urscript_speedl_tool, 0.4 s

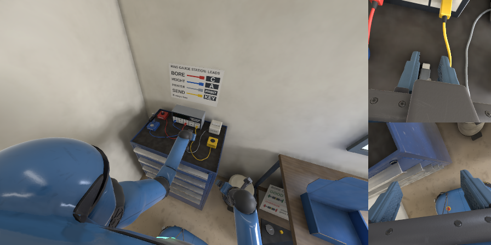R 218 699 229, 3 89 46, 77 27 -57, 94. L 59 744 639, 26 73 63, 93 0 -38, 33. Base. Camera 767, 0 68 73, 100 0 0

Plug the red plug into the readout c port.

speedl(in_tool([0.000, 0.000, 0.000, 0.00, 0.00, 0.00]), a=5) # right
rq_move(0) # right
speedl(in_tool([-0.049, 0.001, -0.037, 0.00, 0.00, 0.00]), a=5) # left
rq_move(166) # left
set_base([0.000, 0.000, 0.000])
